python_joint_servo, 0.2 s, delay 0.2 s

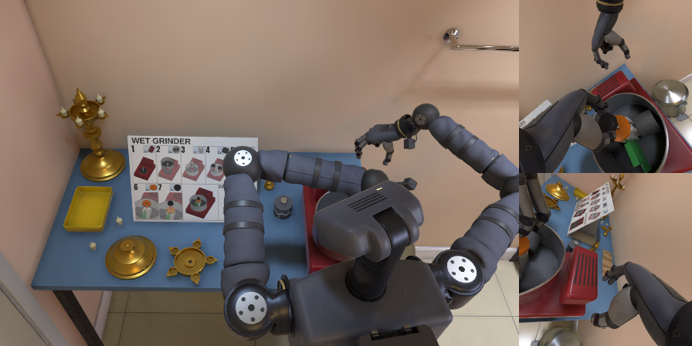R joints 95 59 -86 92 109 -64 -26, 569 -250 232, -1 1 -100, 56 83 0, 66, tips 15 6 124, 24 87 126, 7 88 125, -10 40 66, -21 39 59. L joints 107 -2 -88 108 70 -94 103, 400 -134 251, 1 0 -100, -99 11 -1, 33, tips 15 -23 124, 23 -70 125, 6 -72 125, -10 -43 56, -22 -42 51. Torso joints 626. Base. Camera -335 303 1254, 65 -14 -75, -18 -98 3
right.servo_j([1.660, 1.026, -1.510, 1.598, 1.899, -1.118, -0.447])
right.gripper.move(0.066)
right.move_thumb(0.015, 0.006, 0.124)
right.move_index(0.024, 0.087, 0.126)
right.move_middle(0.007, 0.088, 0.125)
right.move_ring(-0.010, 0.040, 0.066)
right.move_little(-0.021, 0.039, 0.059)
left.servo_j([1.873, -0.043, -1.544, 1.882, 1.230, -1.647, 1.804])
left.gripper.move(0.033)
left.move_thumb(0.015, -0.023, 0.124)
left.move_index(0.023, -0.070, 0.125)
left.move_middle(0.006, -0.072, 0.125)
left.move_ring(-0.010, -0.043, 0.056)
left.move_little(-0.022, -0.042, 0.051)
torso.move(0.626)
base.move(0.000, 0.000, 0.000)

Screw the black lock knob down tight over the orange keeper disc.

right.gripper.move(0.067)
right.move_thumb(0.015, 0.005, 0.124)
right.move_little(-0.021, 0.040, 0.059)
left.servo_j([1.849, -0.049, -1.570, 1.892, 1.201, -1.637, 1.824])
left.gripper.move(0.018)
left.move_thumb(0.017, -0.045, 0.118)
left.move_index(0.022, -0.060, 0.123)
left.move_middle(0.006, -0.061, 0.122)
left.move_little(-0.021, -0.042, 0.051)
